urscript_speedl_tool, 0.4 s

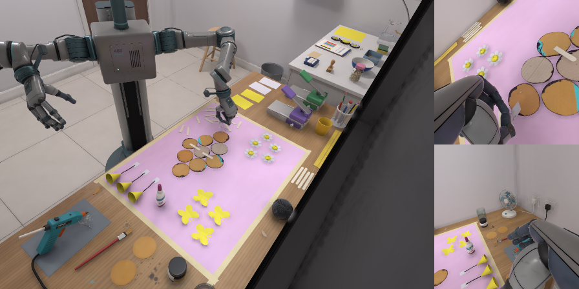R -424 559 653, 67 74 7, 10 0 -99, 93, tips 15 -10 122, 21 103 119, 4 105 123, -13 105 119, -28 101 98. L 92 785 921, -26 95 17, -78 -31 55, 0, tips 17 -41 103, 20 -50 102, 7 -33 70, -8 -29 64, -17 -31 57. Camera 846, 7 71 70, 100 -9 0

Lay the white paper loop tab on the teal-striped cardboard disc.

speedl(in_tool([0.000, 0.000, 0.000, 0.00, 0.00, 0.00]), a=5) # right
rq_move(0) # right
set_thumb([0.000, 0.000, 0.000]) # right
set_index([0.000, 0.000, 0.000]) # right
set_middle([0.000, 0.000, 0.000]) # right
set_ring([0.000, 0.000, 0.000]) # right
set_little([0.000, 0.000, 0.000]) # right
speedl(in_tool([0.120, 0.012, 0.070, 0.00, 0.00, 0.00]), a=5) # left
rq_move(255) # left
set_thumb([0.000, 0.000, 0.000]) # left
set_index([0.000, 0.000, 0.000]) # left
set_middle([0.000, 0.000, 0.000]) # left
set_ring([0.000, 0.000, 0.000]) # left
set_little([0.000, 0.000, 0.000]) # left
